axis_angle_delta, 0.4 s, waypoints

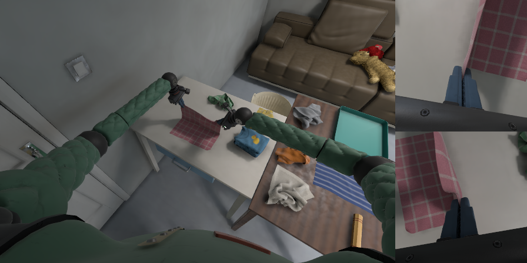R 803 -58 892, 42 48 -77, 86 -49 16, 2. L 914 180 897, 10 -26 -96, -88 42 -21, 2. Base. Head 6 53. Camera 141 7 1689, 59 6 -81, 10 -100 0

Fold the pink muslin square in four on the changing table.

right position: -1.7 0.8 -0.5; rotation: 0.65 -0.76 0.06 5.7; gripper: 0.5
left position: -2.2 1.2 -0.3; rotation: -0.68 -0.72 0.15 3.5; gripper: 0.0
base: 0.0 0.0 0.0
